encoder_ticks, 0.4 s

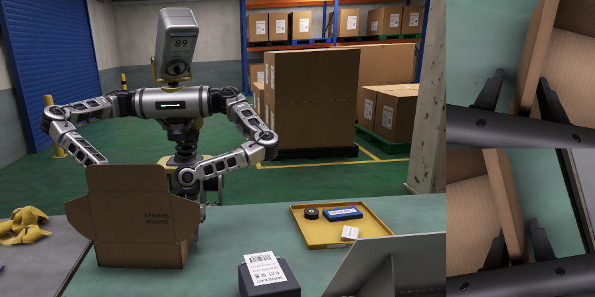R joints 92 26 -124 94 -110 52 79, 494 -124 23, 28 0 -96, 0 -100 0, 27. L joints 64 31 -85 92 -127 75 65, 497 115 24, 28 0 -96, 0 -100 0, 45. Torso joints 449. Base. Camera 1313 336 587, -95 -11 -30, -10 99 -5
3092,2347,639,3114,799,2638,2944,27,2778,2399,1079,3098,599,2902,2786,45,449,0,0,2048

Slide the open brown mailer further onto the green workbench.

3072,2338,634,3091,790,2625,2942,35,2765,2388,1071,3072,588,2885,2780,81,448,0,0,2048
